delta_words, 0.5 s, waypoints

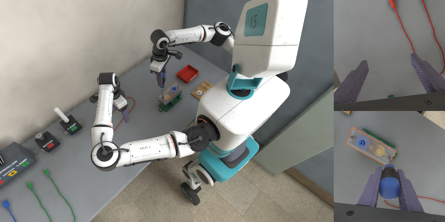R -38 750 644, 0 100 0, -40 0 -92, 29. L -244 821 494, 0 100 0, -67 0 75, 87. Base. Camera 1006, -1 85 53, 100 2 0

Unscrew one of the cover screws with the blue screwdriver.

R up 5 cw 5 close 29 L right 0 B500500500
